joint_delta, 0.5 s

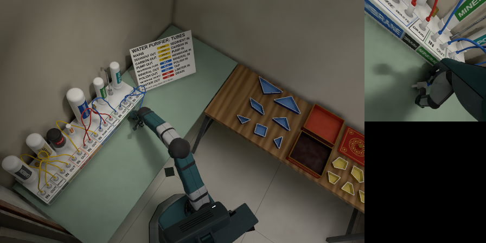R joints 1 38 86 29 -13, 683 -1 8, -18 -13 -97, 97 17 -20, 16, tips 17 25 106, 17 69 108, 6 44 74. Torso joints 480. Base. Camera -12 351 1580, 32 -33 -89, -56 -82 11

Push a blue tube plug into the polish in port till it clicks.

R506500519481499500t500500500i500500500m500500500 B500500500
